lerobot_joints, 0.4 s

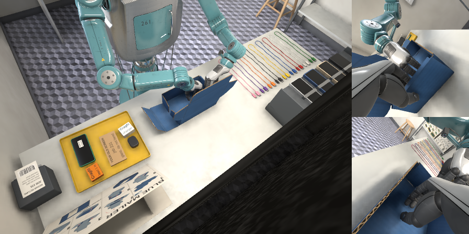R joints 60 17 -72 89 63 -62 -30, 456 27 19, 10 -8 -99, 0 100 -8, 18, tips 15 30 124, 21 60 125, 4 66 126. L joints 31 27 -25 100 70 -73 -65, 487 112 55, 25 -18 -95, -1 98 -19, 6, tips 14 -35 124, 21 -55 125, 4 -56 127. Torso joints 265. Base. Camera 892 -429 890, -38 32 -87, 56 83 6
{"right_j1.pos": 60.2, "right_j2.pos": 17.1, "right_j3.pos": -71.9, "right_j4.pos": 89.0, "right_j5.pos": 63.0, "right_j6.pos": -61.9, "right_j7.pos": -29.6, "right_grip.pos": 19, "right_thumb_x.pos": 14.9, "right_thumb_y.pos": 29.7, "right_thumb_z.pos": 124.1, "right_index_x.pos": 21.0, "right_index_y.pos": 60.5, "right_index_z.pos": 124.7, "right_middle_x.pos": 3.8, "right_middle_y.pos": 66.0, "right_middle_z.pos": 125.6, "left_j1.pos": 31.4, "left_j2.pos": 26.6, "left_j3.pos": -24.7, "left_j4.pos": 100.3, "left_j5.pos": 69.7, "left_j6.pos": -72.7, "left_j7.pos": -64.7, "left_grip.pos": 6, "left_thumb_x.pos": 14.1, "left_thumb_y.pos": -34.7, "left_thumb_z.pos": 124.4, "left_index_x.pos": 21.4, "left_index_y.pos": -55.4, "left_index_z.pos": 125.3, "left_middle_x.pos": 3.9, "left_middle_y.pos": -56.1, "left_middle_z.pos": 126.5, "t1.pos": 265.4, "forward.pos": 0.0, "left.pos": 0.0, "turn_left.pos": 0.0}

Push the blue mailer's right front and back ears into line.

{"right_j1.pos": 60.0, "right_j2.pos": 17.0, "right_j3.pos": -72.5, "right_j4.pos": 88.5, "right_j5.pos": 62.1, "right_j6.pos": -62.2, "right_j7.pos": -29.2, "right_grip.pos": 42, "right_thumb_x.pos": 14.9, "right_thumb_y.pos": 24.7, "right_thumb_z.pos": 124.1, "right_index_x.pos": 21.0, "right_index_y.pos": 93.3, "right_index_z.pos": 125.8, "right_middle_x.pos": 4.4, "right_middle_y.pos": 69.4, "right_middle_z.pos": 125.1, "left_j1.pos": 31.5, "left_j2.pos": 26.8, "left_j3.pos": -24.5, "left_j4.pos": 100.5, "left_j5.pos": 70.1, "left_j6.pos": -73.0, "left_j7.pos": -64.5, "left_grip.pos": 0, "left_thumb_x.pos": 16.6, "left_thumb_y.pos": -50.2, "left_thumb_z.pos": 119.4, "left_index_x.pos": 20.4, "left_index_y.pos": -45.0, "left_index_z.pos": 120.8, "left_middle_x.pos": 4.6, "left_middle_y.pos": -48.7, "left_middle_z.pos": 123.0, "t1.pos": 264.7, "forward.pos": 0.0, "left.pos": 0.1, "turn_left.pos": 0.0}
